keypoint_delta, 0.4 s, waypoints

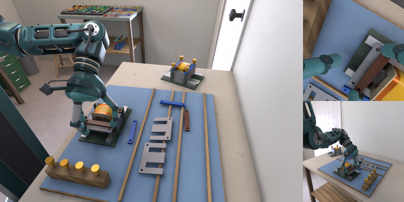R -182 371 341, -5 97 -24, 23 25 94, 77, tips 0 -28 148, 47 27 152, -51 29 152. Base. Camera 455, -2 64 77, 100 3 0

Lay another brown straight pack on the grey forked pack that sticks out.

R500500500493492471507507529t500467504i509505500m497502500
